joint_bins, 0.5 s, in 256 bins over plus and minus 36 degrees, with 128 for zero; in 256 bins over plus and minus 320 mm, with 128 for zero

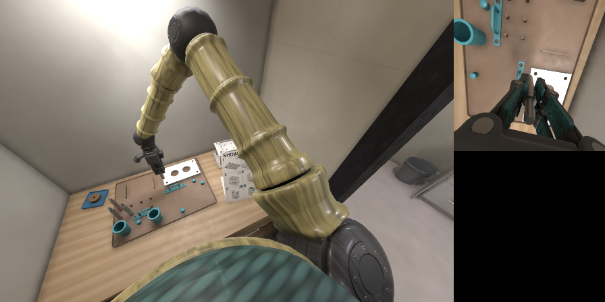R joints 123 4 22 95 -37 -36 -32, 775 -59 177, 0 0 -100, 96 -30 0, 14. Torso joints 775. Base. Head -36 43. Camera 118 -48 829, 59 -42 -68, -58 -81 0

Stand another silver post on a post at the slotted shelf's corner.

140 170 111 138 115 123 98 0 128 128 128 128 128 128
